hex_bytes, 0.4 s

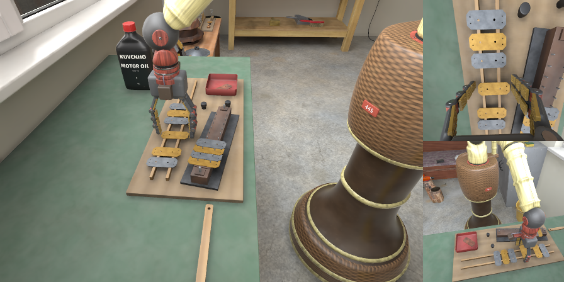R -118 466 603, 0 100 -1, 100 -1 -9, 89. Camera 504, -1 65 76, 100 2 0

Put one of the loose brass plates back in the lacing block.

7F98007F97F88008006DE
